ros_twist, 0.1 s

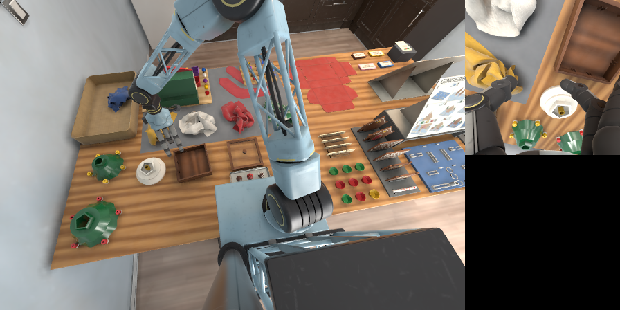R 513 444 930, -2 3 -100, -95 -31 1, 76, tips 0 -57 176, 30 124 158, 0 42 178, -30 124 158. Base. Camera 1 194 1655, 43 -7 -90, -16 -99 0

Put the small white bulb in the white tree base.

twist: {linear: {x: 0.194, y: -0.200, z: 0.017}, angular: {x: 0.19, y: 0.00, z: -0.69}}
gripper: {position: 0.061}
thumb: {thumb_x: 0.000, thumb_y: 0.025, thumb_z: 0.000}
index: {index_x: 0.000, index_y: 0.000, index_z: 0.000}
middle: {middle_x: 0.000, middle_y: 0.036, middle_z: 0.000}
ring: {ring_x: 0.000, ring_y: 0.000, ring_z: 0.000}
cmd_vel: {linear: {x: 0.000, y: 0.000}, angular: {z: 0.00}}
